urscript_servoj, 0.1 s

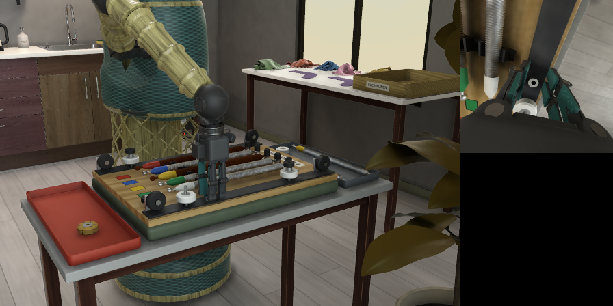R joints 115 30 23 70 -42 -55 -73, 902 -419 88, -1 0 -100, 99 -11 0, 35. Torso joints 581. Base. Camera 1875 -1136 556, -75 60 -29, 62 78 -1
servoj([2.0150, 0.5200, 0.3978, 1.2248, -0.7388, -0.9589, -1.2770])
rq_move(176)
set_torso([0.581])
set_base([0.000, 0.000, 0.0000])

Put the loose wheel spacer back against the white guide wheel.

servoj([2.0130, 0.5203, 0.3965, 1.2270, -0.7398, -0.9538, -1.2762])
set_base([0.000, 0.000, -0.0001])
